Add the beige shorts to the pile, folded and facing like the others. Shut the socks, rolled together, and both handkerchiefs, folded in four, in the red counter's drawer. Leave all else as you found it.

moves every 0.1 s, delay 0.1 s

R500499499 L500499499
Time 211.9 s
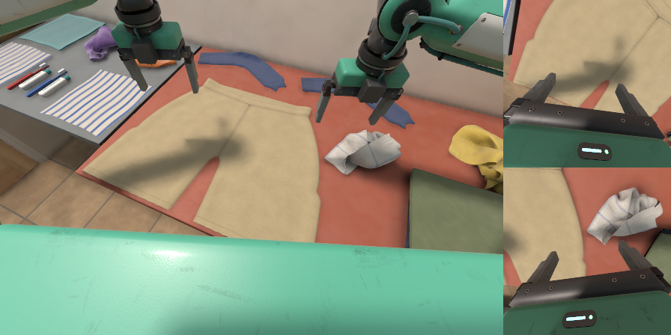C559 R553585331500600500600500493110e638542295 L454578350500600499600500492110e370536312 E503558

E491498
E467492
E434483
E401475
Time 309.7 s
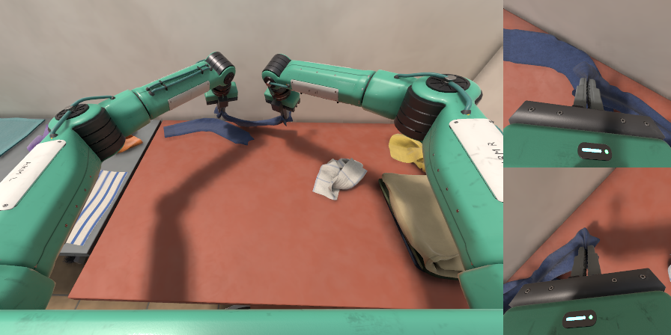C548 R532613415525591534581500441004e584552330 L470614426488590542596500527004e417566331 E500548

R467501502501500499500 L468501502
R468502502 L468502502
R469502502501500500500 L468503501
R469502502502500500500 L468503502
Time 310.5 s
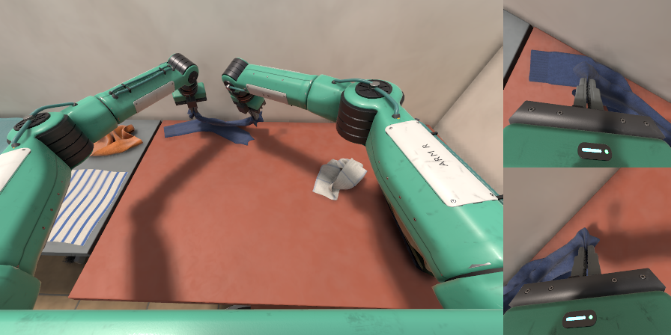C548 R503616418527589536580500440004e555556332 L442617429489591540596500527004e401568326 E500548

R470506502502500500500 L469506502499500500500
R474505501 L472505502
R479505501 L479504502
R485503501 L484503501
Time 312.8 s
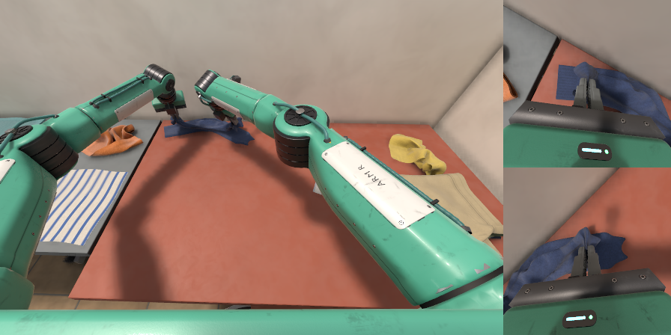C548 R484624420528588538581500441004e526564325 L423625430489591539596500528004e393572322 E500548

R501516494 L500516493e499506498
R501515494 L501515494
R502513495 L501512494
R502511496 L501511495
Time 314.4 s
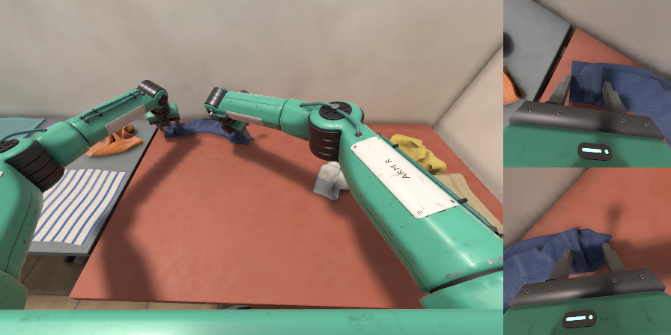C548 R491632412528588538581500441055e544565330 L416634425489591539596500527057e386577317 E500548

R513475487 L501479499
R512476487 L501480499
R510481490 L501483499e502492502
R507487492 L501487499500500500503e502492502
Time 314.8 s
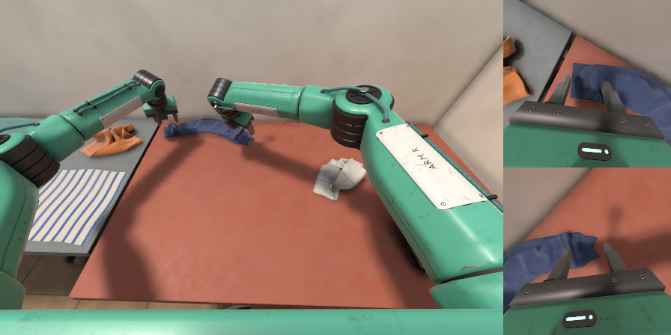C548 R496623407528588538581500441059e554558332 L416626425489591539596500527057e385574318 E500548

R504492495
hold
hold
hold
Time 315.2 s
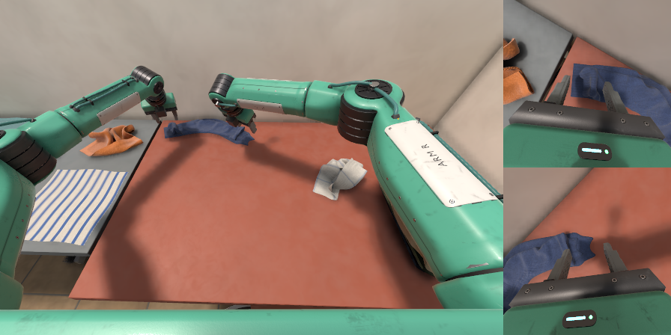C548 R497620406528588538581500441059e558555332 L416624425489592539596500527060e385571318 E500548

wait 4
R502500499
hold
R502499499
hold
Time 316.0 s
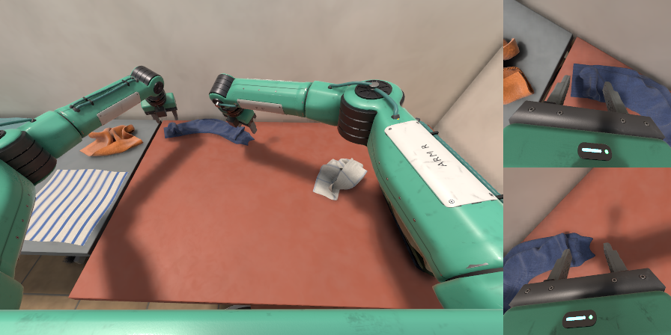C548 R497621406528588538581500441059e558556332 L416624425489592539596500527060e385571318 E500548

hold
L504502499500500500503
L507507499500500500511
L509513499
L508518500
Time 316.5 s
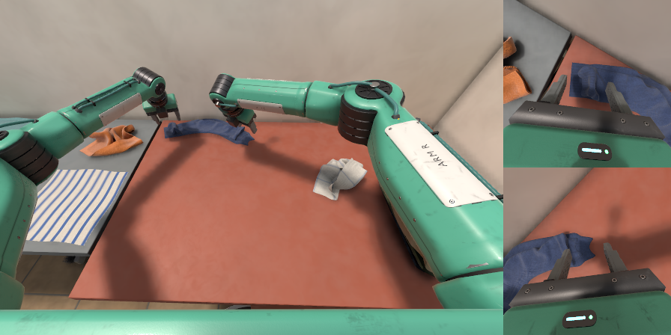C548 R497620406528588538581500441059e558556332 L417626425489592539596500527071e385572318 E500548

L506520499
L503519499
L501516499
L500512499
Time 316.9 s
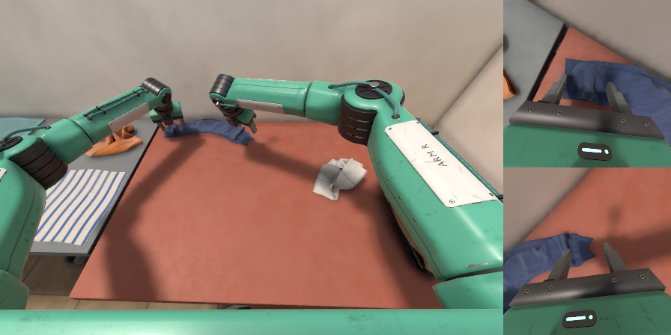C548 R497620406528588538581500441059e558556332 L419634425489592539596500527071e387576318 E500548

hold
L501501498
hold
hold
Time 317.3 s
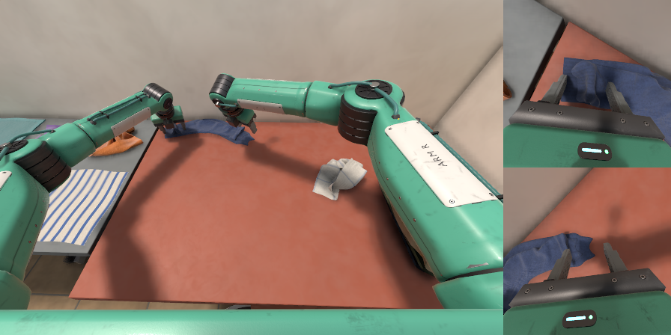C548 R497620406528588538581500441059e558556332 L419637425489591539596500527071e388578318 E500548

L501502499500500501486
L501502499500500501472
L500502498
hold
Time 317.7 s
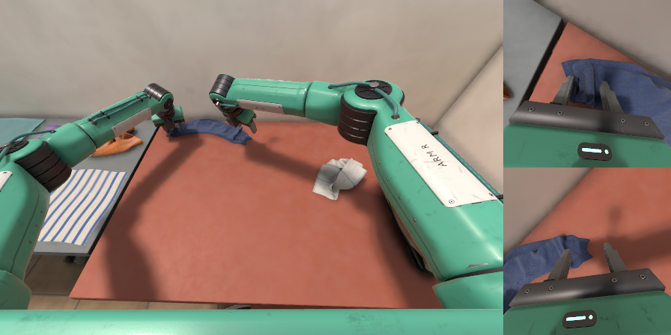C548 R497620406528588538581500441059e558556332 L419637426489591540596500527044e388578319 E500548

hold
L499502498499500500490
L499502498499500500490
L499503498500500501496
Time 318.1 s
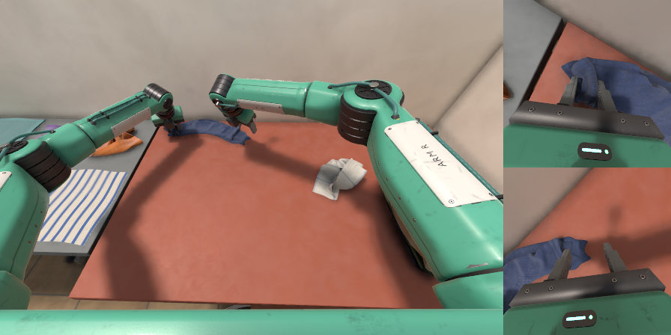C548 R497620406528588538581500441059e557556332 L419637425490591539596499527034e388578318 E500548

hold
L500502498499500501497
L500503499499500501490
L500503499499500500490
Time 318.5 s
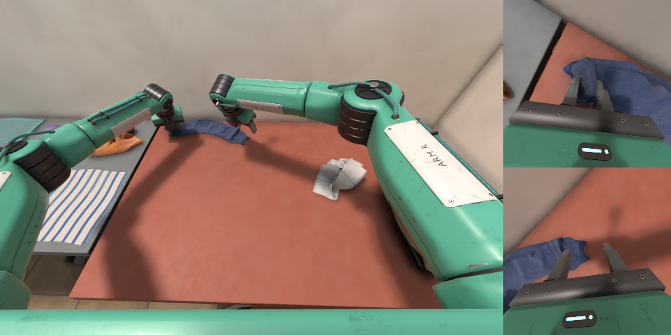C548 R497620406528588538581500441059e557556333 L419637425489591540596499527028e388578318 E500548

L499502498499500500495
hold
hold
hold
L499503498500500501492
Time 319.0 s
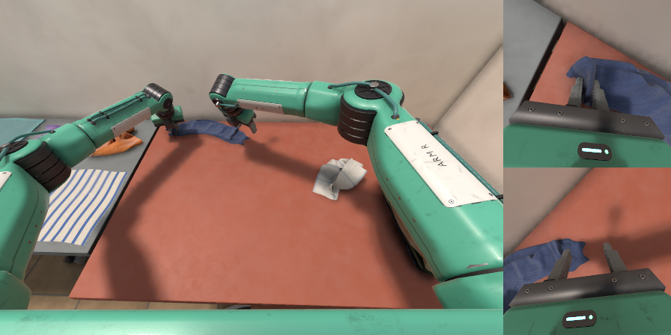C548 R497620406528588538581500441059e557556332 L419637425490591539596499527017e388578318 E500548

L499503498500500501492
L500503498499500501495
L500503499499500501495
hold
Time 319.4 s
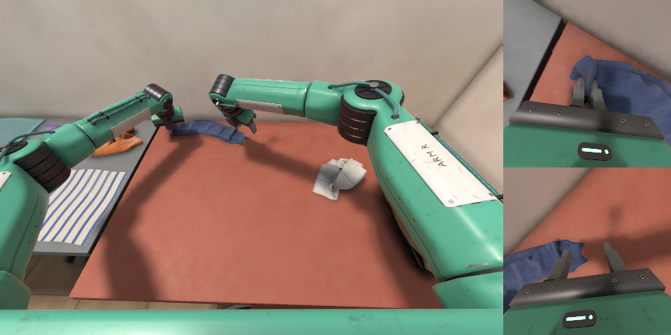C548 R497620406528588538581500441059e557556333 L419637425489591540596500527009e388578318 E500548

hold
L499503498
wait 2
R505497496499499501500 L500499498
R510495492 L502495498
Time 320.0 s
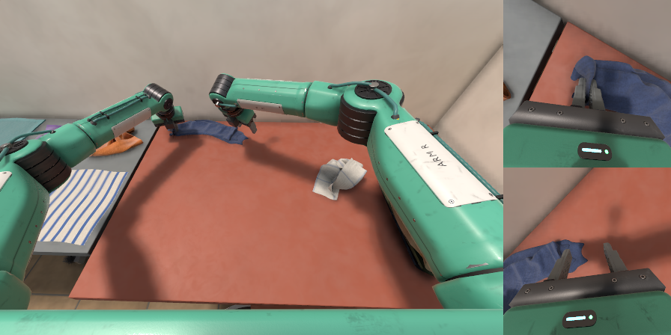C548 R497620406528588538581500441059e557556332 L419637425489591540596500526007e388578318 E500548

R517492488500498501500 L505488498
R521489485499496501500 L507481497
R525487481499496501500 L509476496e502487504
R527487478498495501500 L511473495e502487504
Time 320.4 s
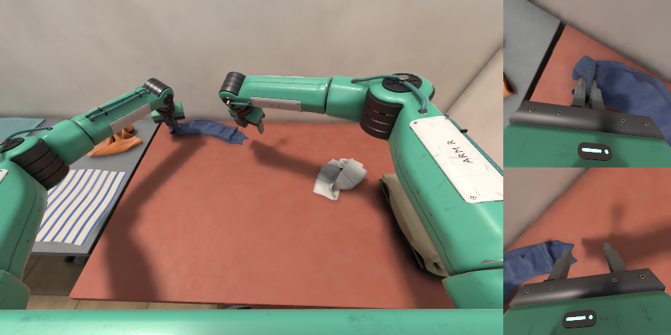C548 R505617401525589538583500445059e568553332 L421632424489591539596500527007e388577318 E500548

R528487477498495501500 L511471494e502490503
R526487478498495501500 L512471493e502490503
R523489478498495500500 L512471493500499500500e503487504
R520491479498494500503 L513471493
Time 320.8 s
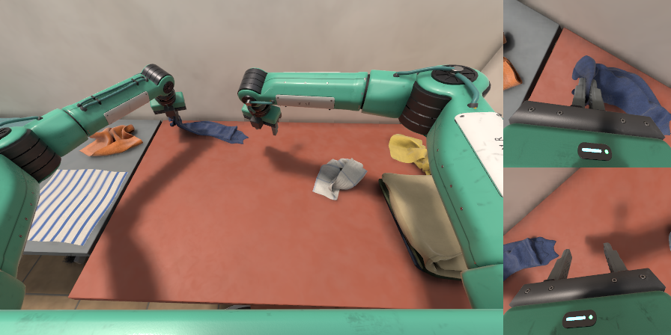C548 R515612391521590538587500451059e585548329 L425620422489591539596500527007e386571319 E500548

R518492480499492500500 L514470491500497500500
R516493481500491501500 L516470490501494500500
R515493481500490500500 L518469488501493500500
R515494482499490500500 L518469486500493500500
